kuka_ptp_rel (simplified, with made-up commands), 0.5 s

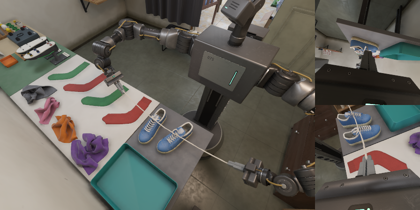R joints 102 75 -102 91 -67 44 -148, 475 -431 205, 8 71 -70, 99 -11 0, 1. L joints 102 74 -122 115 -29 31 -127, 429 289 149, 5 -81 -59, 100 6 0, 0. Torso joints 719. Base. Camera 767 147 920, -41 -39 -83, -65 76 -4

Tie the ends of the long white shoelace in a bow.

R: PTP_REL {A1 -6.01, A2 -1.74, A3 -3.76, A4 -9.32, A5 2.84, A6 2.60, A7 -9.54}
R: GRIP(0.1)
L: PTP_REL {A1 -2.17, A2 0.69, A3 -0.81, A4 -2.92, A5 0.99, A6 2.42, A7 -3.50}
